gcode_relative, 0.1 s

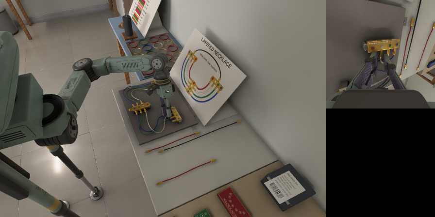R 664 65 845, -1 -44 -90, 3 -90 44, 13. Base. Camera 441 -496 1593, 21 61 -77, 94 -35 -2

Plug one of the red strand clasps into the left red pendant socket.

G91 G1 X-0.4 Y3.1 Z7.1
